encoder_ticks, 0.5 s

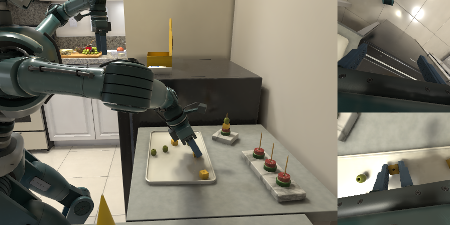R joints 92 51 -113 107 -127 63 85, 528 -257 25, 48 -12 -87, -25 -97 -1, 22. L joints 137 57 -103 119 125 -101 62, 329 229 308, 0 0 -100, 0 100 0, 110. Torso joints 340. Base. Camera 151 -891 430, 38 86 -35, 92 -40 0
3097,2623,760,3268,604,2760,3019,22,3608,2701,872,3402,3469,895,2756,110,340,0,0,2048

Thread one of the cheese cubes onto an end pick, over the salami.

3097,2622,760,3267,605,2763,3018,17,3608,2701,872,3402,3469,895,2756,110,339,0,0,2048
